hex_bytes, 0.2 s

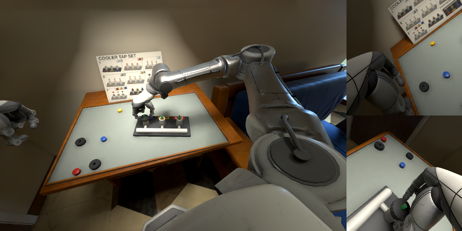R -147 421 420, 1 100 1, -97 1 -23, 29, tips 14 20 133, 16 82 135, 7 47 79, -10 43 70. L -437 286 215, 0 100 0, 24 0 -97, 15, tips 16 -28 122, 18 -73 123, 7 -47 80, -11 -44 71. Base. Camera 511, 0 70 71, 100 0 0

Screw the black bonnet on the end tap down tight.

80280B8027F9802388B8D8008008008008008008007FF80C800800800800800800800800800D96800800800800800800800800800800800800800800800
